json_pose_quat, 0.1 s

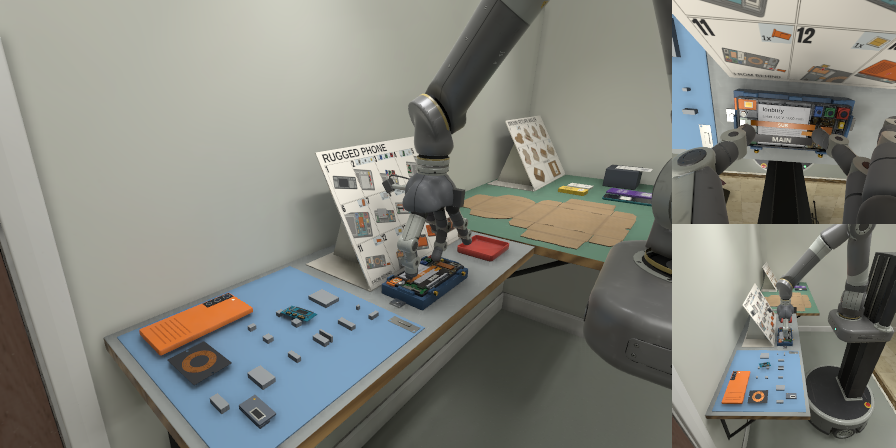R 451 17 865, 0 0 -100, -3 -100 0, 75, tips 0 -50 176, 30 123 158, 0 48 178, -30 125 157. Base. Camera 131 664 1183, 61 -72 -33, -76 -65 -1
{"arm": {"position": [0.451, 0.017, 0.865], "rotation": [0.002, -1.000, 0.013, -0.001], "gripper": 0.075, "thumb": [0.000, -0.050, 0.176], "index": [0.030, 0.123, 0.158], "middle": [0.000, 0.048, 0.178], "ring": [-0.030, 0.125, 0.157]}, "base": [0.000, 0.000, 0.000]}

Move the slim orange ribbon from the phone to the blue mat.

{"arm": {"position": [0.452, 0.016, 0.862], "rotation": [0.000, -1.000, 0.010, -0.002], "gripper": 0.076, "thumb": [0.000, -0.051, 0.176], "index": [0.030, 0.125, 0.157], "ring": [-0.030, 0.124, 0.157]}}
